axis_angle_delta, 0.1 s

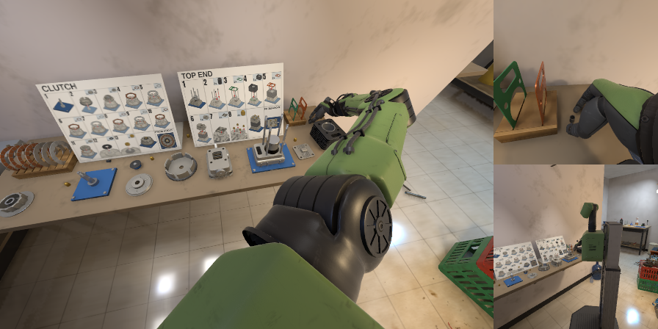R 300 -788 17, 41 20 -89, 43 -90 0, 15, tips 15 25 125, 15 68 126, 7 44 74, -10 40 66. Base. Head -49 54. Camera 98 -55 568, 38 -44 -81, -75 -66 0

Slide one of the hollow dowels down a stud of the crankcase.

position: 0.1 0.1 -0.3; rotation: -0.02 -0.14 -0.99 0.9; gripper: 1.5; thumb: 0.0 0.0 0.0; index: 0.0 0.0 0.0; middle: 0.0 0.0 0.0
base: 0.0 0.0 0.0
head: 0.1 0.0
